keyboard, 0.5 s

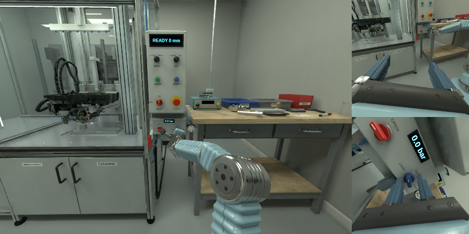R 8 273 757, 0 0 100, 33 -95 0, 36. L -499 232 -40, 27 7 96, 93 26 -27, 94. Camera 1115, 0 24 97, 100 0 0

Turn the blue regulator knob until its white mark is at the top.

R> f1 x36
